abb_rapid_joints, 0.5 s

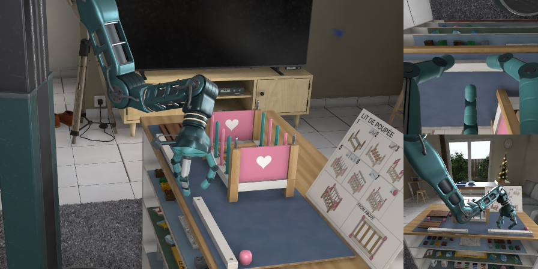R joints 34 19 91 -37 -93 -119, 397 -290 116, 0 1 -100, 22 98 1, 52, tips 0 -34 152, 29 17 152, -30 17 152. Torso joints 745. Base. Camera 466 -1671 795, -3 93 -36, 100 5 4
MoveAbsJ [33.8,18.7,91.2,-36.6,-92.8,-118.7], vmax, fine, tool0;
g_MoveTo 51.5;
Set_thumb [0.0,-34.4,152.4];
Set_index [29.0,16.7,152.3];
Set_middle [-29.7,17.1,152.5];
Set_torso [744.9];
Set_base [0.0,0.0,0.0];

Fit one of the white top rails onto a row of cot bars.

MoveAbsJ [35.0,32.0,58.0,-37.7,-75.8,-107.6], vmax, fine, tool0;
g_MoveTo 52.1;
Set_thumb [0.0,-34.3,152.7];
Set_index [29.2,17.1,152.4];
Set_middle [-30.2,17.1,152.5];
Set_base [-0.1,0.0,0.0];
